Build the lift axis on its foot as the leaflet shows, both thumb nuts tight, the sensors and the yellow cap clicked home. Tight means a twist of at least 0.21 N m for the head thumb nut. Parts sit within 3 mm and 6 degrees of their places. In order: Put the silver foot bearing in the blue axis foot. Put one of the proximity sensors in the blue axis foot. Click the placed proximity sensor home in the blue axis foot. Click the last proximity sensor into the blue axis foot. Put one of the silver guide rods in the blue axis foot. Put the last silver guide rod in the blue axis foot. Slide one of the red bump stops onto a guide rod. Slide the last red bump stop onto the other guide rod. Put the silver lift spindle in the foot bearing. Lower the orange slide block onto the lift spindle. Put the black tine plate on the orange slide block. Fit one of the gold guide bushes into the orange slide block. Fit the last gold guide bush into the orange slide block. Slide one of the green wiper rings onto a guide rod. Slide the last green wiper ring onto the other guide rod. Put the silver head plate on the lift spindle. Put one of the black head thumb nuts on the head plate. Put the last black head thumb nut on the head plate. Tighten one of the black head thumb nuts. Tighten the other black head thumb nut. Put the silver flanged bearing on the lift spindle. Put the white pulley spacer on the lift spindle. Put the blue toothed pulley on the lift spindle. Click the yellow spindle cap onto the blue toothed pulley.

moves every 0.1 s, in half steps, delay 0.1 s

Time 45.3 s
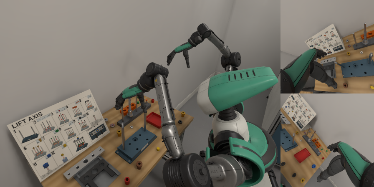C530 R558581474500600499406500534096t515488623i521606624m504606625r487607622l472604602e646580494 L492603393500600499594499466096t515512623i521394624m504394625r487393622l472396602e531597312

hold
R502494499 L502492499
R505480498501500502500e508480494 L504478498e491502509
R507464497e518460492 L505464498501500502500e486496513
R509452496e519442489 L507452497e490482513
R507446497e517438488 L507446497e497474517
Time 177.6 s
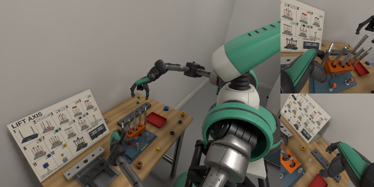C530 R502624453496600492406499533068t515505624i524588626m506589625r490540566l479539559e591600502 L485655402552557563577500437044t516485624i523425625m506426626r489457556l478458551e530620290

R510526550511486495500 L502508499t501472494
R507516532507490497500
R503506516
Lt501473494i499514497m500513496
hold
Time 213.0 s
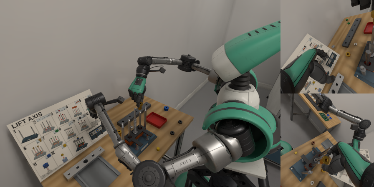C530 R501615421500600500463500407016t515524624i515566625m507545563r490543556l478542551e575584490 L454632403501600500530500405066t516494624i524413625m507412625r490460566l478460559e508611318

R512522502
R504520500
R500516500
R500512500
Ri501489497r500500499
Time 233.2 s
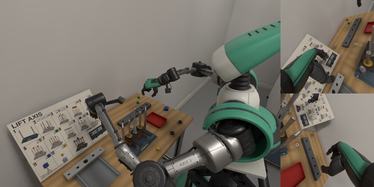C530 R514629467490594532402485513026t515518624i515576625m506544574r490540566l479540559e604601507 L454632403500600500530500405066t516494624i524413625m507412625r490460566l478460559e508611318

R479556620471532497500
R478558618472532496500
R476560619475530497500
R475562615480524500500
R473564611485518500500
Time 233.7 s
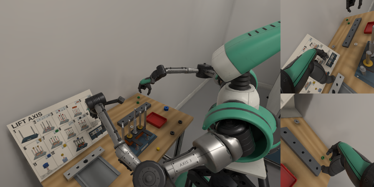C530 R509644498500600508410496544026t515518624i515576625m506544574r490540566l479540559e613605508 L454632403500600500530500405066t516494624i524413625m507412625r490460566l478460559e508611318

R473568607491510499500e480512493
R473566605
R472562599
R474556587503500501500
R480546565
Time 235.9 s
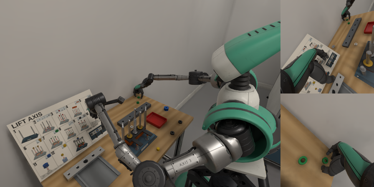C530 R498678538500600500415500552026t515518624i515576625m506544574r490540566l479540559e599615501 L454632403500600500530500405066t516494624i524413625m507412625r490460566l478460559e508611318

Ri500499500
Rt501503500i500497500
Rt501508500i500492500
Rt500511500i500488500
Rt500511500i500487500
Rt499504500i500492500
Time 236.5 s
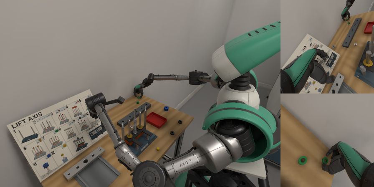C530 R498677539500600500415500552014t515527624i515569626m506544575r490540566l479540559e599615501 L454632403500600500530500405066t516494624i524413625m507412625r490460566l478460559e508611318

Rt500504499i501493498m500500499r500500499
Rt501507498i502490497m500500497r500500497l500500498
Rt501510497i502489496
Rt501510497i501490497m500500497r500500497l501500497
Rt501511497i501490497m500500497r500500497
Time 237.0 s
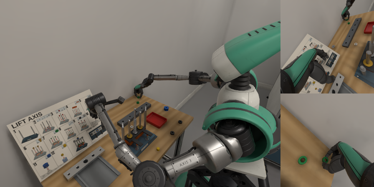C530 R498678539500600500415500553009t515530624i516564625m506544572r490540563l479540557e599615501 L454632403500600500530500405066t516494624i524413625m507412625r490460566l478460559e508611318

Rm500500497l501501498
Rm500500497r500500497l500500498
Rm500500497l500500498
R500498500m500500497r500501497l500500498
R500482500
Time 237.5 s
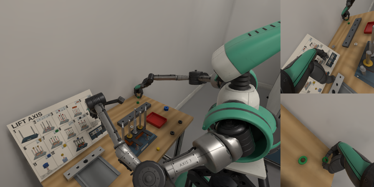C530 R498678539500600500415500553009t515530624i515564625m506544567r490540559l479540554e599615501 L454632403500600500530500405066t516494624i524413625m507412625r490460566l478460559e508611318

R500464500m500500497r500501498l500501498
R500460496500498500500
R502464484500492500500
R503464460500482500500m500501498r500501499l500501499e521482515
R504458433500472500500
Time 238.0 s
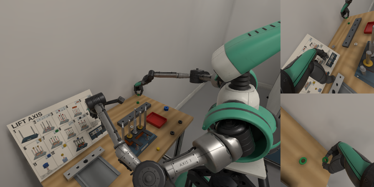C530 R498669536500600500413500549009t515530624i515564625m507544564r490541557l478541552e601613503 L454632403500600500530500405066t516494624i524413625m507412625r490460566l478460559e508611318

R507450404499460498500
R508444386497452499500r499502499
R507442378497450499500
R506442376497450499500
R506442376497448499500
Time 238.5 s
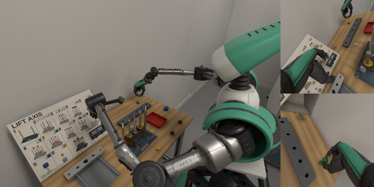C530 R500656508500600501401500512009t515530624i515564625m507545562r490543556l478542551e608609507 L454632403500600500530500405066t516494624i524413625m507412625r490460566l478460559e508611318

R504442375497448499500e487486499
R503442373497448499500e477486497
R503444373497448499500e466488492
R501446374497448499500
R499444374497448499500
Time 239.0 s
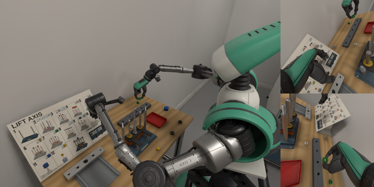C530 R501641475500600500406500465009t515530624i515564625m507545562r490543556l478542551e605606506 L454632403500600500530500405066t516494624i524413625m507412625r490460566l478460559e508611318

R501444374499448498500
R502442376500448500500
R504442375498448501500
R503444379497450499500e431478460
R504448392497456499500
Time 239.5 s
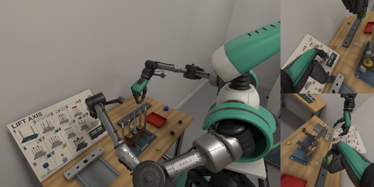C530 R502626442500600500434500425009t515530624i515564625m507545562r490543556l478542551e588603500 L454632403500600500530500405066t516494624i524413625m507412625r490460566l478460559e508611318

R504456407500462500500
R504468433500472500500
R503482455498482501500
R501504478497490499500
R500520496
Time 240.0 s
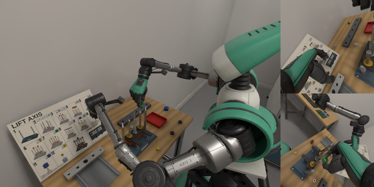C530 R503617422500600500456500410009t515530624i515564625m507545562r490543556l478542551e575599490 L454632403500600500530500405066t516494624i524413625m507412625r490460566l478460559e508611318

R501518502
hold
hold
hold
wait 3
R503510497501500502500
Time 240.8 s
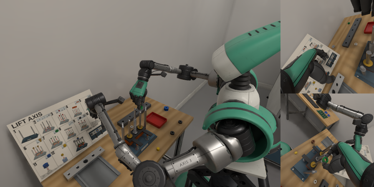C530 R503620422501600500457500410009t515530624i515564625m507545562r490543556l478542551e575600490 L454632403500600500530500405066t516494624i524413625m507412625r490460566l478460559e508611318

R507522495
R507526495
R504524498
R501518502
R500512500
